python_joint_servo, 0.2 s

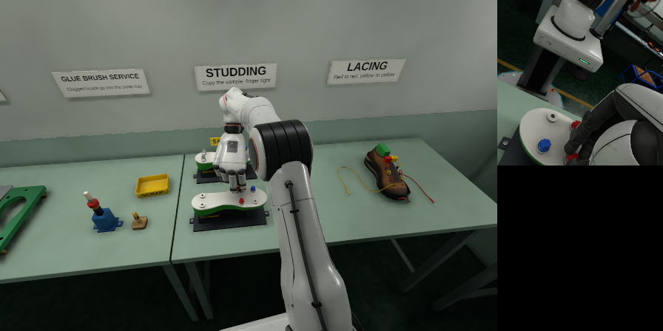R joints -2 43 67 -38 133 151, 597 41 146, 0 -2 -100, -95 31 0, 3, tips 20 52 176, 34 76 178, 8 77 178, -14 61 79, -32 60 72. Torso joints 538. Base. Camera 24 138 761, 73 -17 -67, -22 -97 0
arm.servo_j([-0.036, 0.750, 1.164, -0.658, 2.324, 2.632])
arm.gripper.move(0.003)
arm.move_thumb(0.020, 0.052, 0.176)
arm.move_index(0.034, 0.076, 0.178)
arm.move_middle(0.008, 0.077, 0.178)
arm.move_ring(-0.014, 0.061, 0.079)
arm.move_little(-0.032, 0.060, 0.072)
torso.move(0.538)
base.move(0.000, 0.000, 0.000)

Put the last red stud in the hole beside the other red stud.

arm.servo_j([0.013, 0.724, 1.210, -0.486, 2.224, 2.842])
arm.gripper.move(0.002)
arm.move_middle(0.008, 0.078, 0.178)
arm.move_ring(-0.015, 0.061, 0.079)
arm.move_little(-0.031, 0.059, 0.072)
